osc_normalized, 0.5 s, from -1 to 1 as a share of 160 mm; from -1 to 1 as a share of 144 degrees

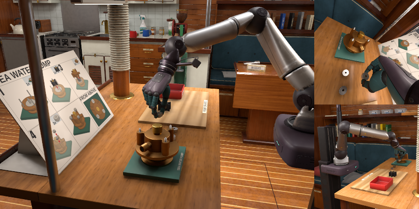R 559 167 85, -1 0 -100, 38 93 -1, 9, tips 14 30 124, 15 63 124, 6 45 62, -10 42 56, -22 42 51. Base. Camera 342 964 432, 25 -90 -36, -96 -27 1

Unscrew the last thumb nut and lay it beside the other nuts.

[0.002, -0.016, -0.237, 0.000, 0.001, -0.015, 0.99, 0.000, 0.000, 0.000, 0.000, 0.000, 0.000, 0.000, 0.000, 0.000, 0.000, 0.000, 0.000, 0.000, 0.000, 0.000, 0.000, 0.000, 0.000]
